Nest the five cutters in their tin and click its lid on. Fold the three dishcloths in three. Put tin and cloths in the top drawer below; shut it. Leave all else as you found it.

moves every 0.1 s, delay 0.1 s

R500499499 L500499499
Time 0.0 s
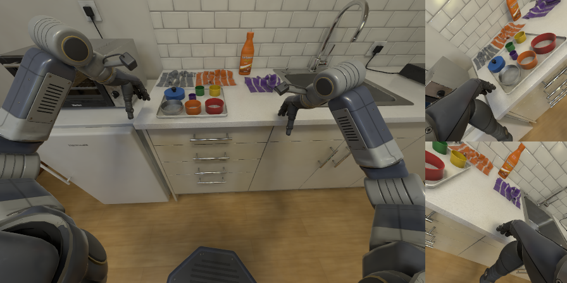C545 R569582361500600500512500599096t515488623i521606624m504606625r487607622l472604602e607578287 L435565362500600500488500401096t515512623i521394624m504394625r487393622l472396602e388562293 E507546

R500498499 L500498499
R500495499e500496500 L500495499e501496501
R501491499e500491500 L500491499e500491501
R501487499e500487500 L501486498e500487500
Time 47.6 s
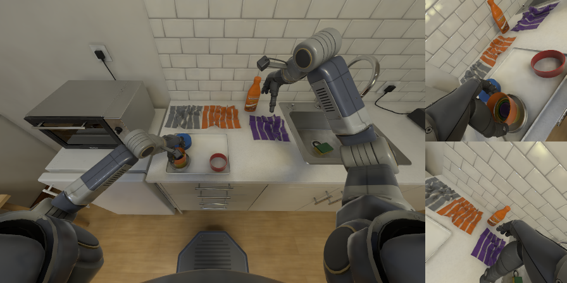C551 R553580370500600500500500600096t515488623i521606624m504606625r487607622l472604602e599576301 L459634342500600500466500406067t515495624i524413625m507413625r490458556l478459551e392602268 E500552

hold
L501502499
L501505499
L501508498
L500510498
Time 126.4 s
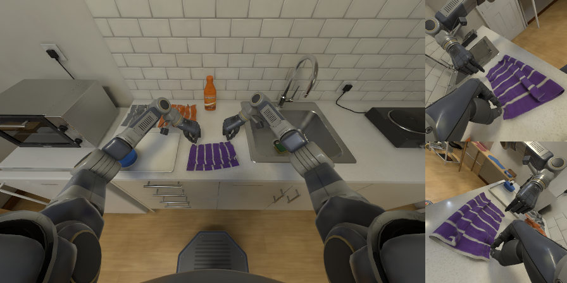C551 R521641372497600499401497485000t514538624i518554626m506543570r490541562l479540556e574592308 L476641366503600500400503500000t514462624i518447626m506457571r490459563l479460557e414593301 E500552

R500505497i498514499r500500502 L501505498500500501500t501513500i498485499r500500502l500500502
R500505497500500499500r500500502 L501506498i498493499r500500502
R500506497i498501499 L502506499500500501500t500501500e502497503
R500506497500500499500 L502506499i499501499
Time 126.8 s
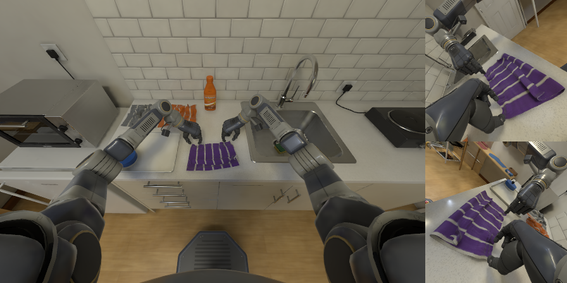C551 R521644371498600500401498485018t514523624i516571626m506543575r491540565l478539559e574593307 L476644366502600500400502500019t515477624i516429626m506456574r490459565l478461559e415594301 E500552

R500506497t500501500 L501505499
R499505496 L501505498501500501500
R499504497 L501505498t500499500
R500503498500500499500 L501503498
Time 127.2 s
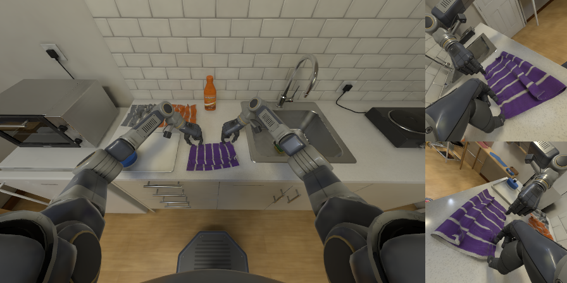C551 R521647370499600500401499485018t514524624i515570625m506544575r491540566l478539559e574594306 L476647366500600500400500500019t515477624i515430625m506456574r490459565l478461559e415594302 E500552

R500502498 L501502499
hold
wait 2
R500500498 L500500498
R500502498 L500502498
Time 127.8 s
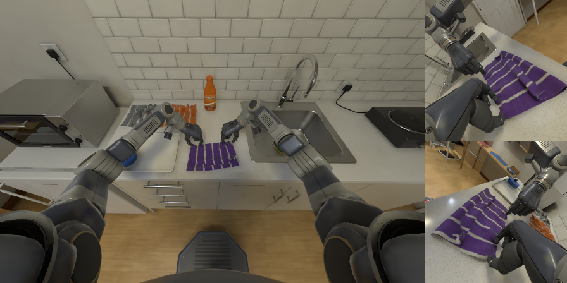C551 R521648370500600500401500485018t514524624i515570625m506544575r491540566l478539559e574595306 L477648366500600500400500500018t515476624i515430625m506456574r490459565l478461559e415594301 E500552

R501504498 L500504499
R501506499e499498501 L500505499
R500507499e499497501 L500506498
R500506499 L500506498
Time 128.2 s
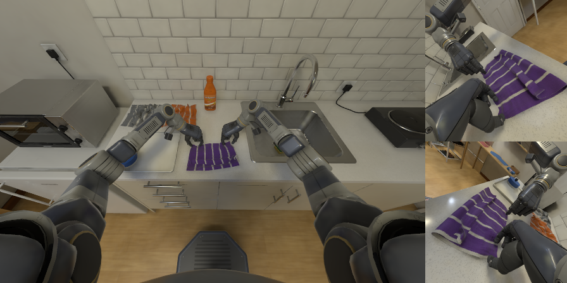C551 R521650370500600500401500485018t514524624i515570625m506544575r491540566l478539559e574595306 L477649366500600500400500500018t515476624i515430625m506456574r490459565l478461559e416595301 E500552

R500504498 L500504499
R500502498 L500503499
hold
Ri500499500 Lt501494499i501506499m500500499r500500499l501500499
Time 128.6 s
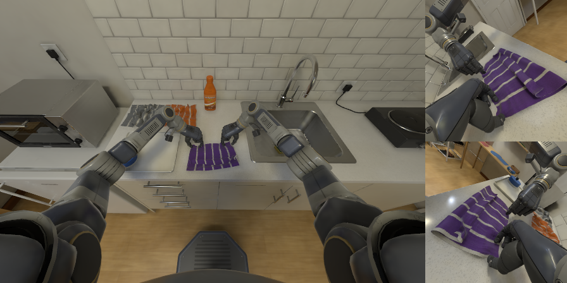C551 R521652370500600500401500485017t514524624i515570625m506544575r491540566l478539559e573595306 L477652366501600500400501500018t515476624i515431625m506456574r490459565l478461559e416596301 E500552

R500502499t501507499i501494499m500500498r499501499l500500499 Lt501488498i501511498m500500497r500500497l501500497
Rt502513497i502488497m500500497r500500497l501500497 Lt501486497i502514497
Rt502515497i502487497m500500497r500500497 Lt501492498i501508498m500500497r500500497l501500497
Rt501508498i501493498m500500497r500500497l501501497 Lt500498500i500502500m500500497r500500497l501500498
